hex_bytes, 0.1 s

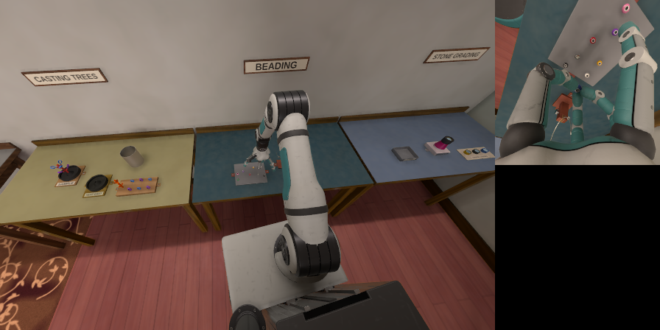R 79 883 640, 0 100 0, 20 0 98, 9, tips 0 -12 131, 90 -29 145, 7 10 131, -7 10 132, -90 -29 145. Camera 1799, 0 81 58, 100 0 0

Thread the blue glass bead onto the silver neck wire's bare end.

7418C477C800800800FFF800800800800800800800800800800800800800800800
